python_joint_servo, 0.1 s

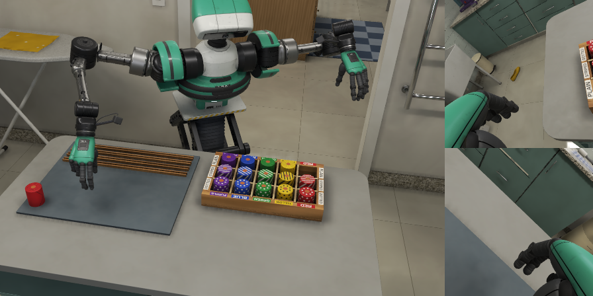R joints 59 112 -58 107 86 -44 28, 435 -561 115, 0 1 -100, 93 -36 -1, 70, tips 15 4 124, 24 89 125, 6 89 125, -10 40 66, -21 39 59. L joints 110 90 -64 119 89 -88 29, 443 363 293, 0 0 -100, -100 0 0, 96, tips 15 12 123, 21 -106 124, 4 -106 125, -13 -107 122, -28 -104 102. Torso joints 189. Base. Camera 1731 -615 1057, -78 30 -55, 35 94 2
right.servo_j([1.027, 1.959, -1.010, 1.874, 1.502, -0.770, 0.484])
right.gripper.move(0.070)
right.move_thumb(0.015, 0.004, 0.124)
right.move_index(0.024, 0.089, 0.125)
right.move_middle(0.006, 0.089, 0.125)
right.move_ring(-0.010, 0.040, 0.066)
right.move_little(-0.021, 0.039, 0.059)
left.servo_j([1.915, 1.569, -1.121, 2.082, 1.548, -1.531, 0.514])
left.gripper.move(0.096)
left.move_thumb(0.015, 0.012, 0.123)
left.move_index(0.021, -0.106, 0.124)
left.move_middle(0.004, -0.106, 0.125)
left.move_ring(-0.013, -0.107, 0.122)
left.move_little(-0.028, -0.104, 0.102)
torso.move(0.189)
base.move(0.000, 0.000, 0.000)

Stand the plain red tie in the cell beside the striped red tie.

right.servo_j([1.043, 1.987, -1.071, 1.750, 1.621, -0.731, 0.324])
